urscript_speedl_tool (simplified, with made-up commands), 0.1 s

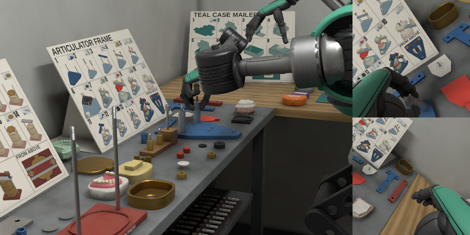R 289 257 1852, -5 100 -7, -96 -3 29, 96, tips 15 -12 123, 21 106 124, 4 106 125, -13 107 122, -28 104 102. L 57 413 1616, -2 100 2, 94 2 -34, 10, tips 15 -35 123, 24 -60 125, 5 -59 125, -10 -43 56, -22 -42 51. Base. Camera 479, 0 27 96, 100 1 0

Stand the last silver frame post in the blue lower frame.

right: speedl(in_tool([0.090, 0.124, 0.012, -0.02, 0.07, -0.15]), a=5)
right: rq_move(0)
right: set_thumb([0.000, 0.000, 0.000])
right: set_index([0.000, 0.000, 0.000])
right: set_middle([0.000, 0.000, 0.000])
right: set_ring([0.000, 0.000, 0.000])
right: set_little([0.000, 0.000, 0.000])
left: speedl(in_tool([0.000, 0.000, 0.000, 0.00, 0.00, 0.00]), a=5)
left: rq_move(255)
left: set_thumb([0.000, 0.000, 0.000])
left: set_index([0.000, 0.000, 0.000])
left: set_middle([0.000, 0.000, 0.000])
left: set_ring([0.000, 0.000, 0.000])
left: set_little([0.000, 0.000, 0.000])
set_base([0.000, 0.000, 0.00])
